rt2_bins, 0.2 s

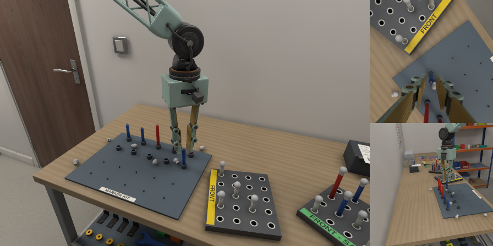R 854 -96 104, -1 0 -100, -100 -4 1, 28. Base. Camera 639 -701 547, 30 82 -48, 94 -33 1

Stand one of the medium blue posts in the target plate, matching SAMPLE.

0 128 128 119 128 128 128 215 128 128 128
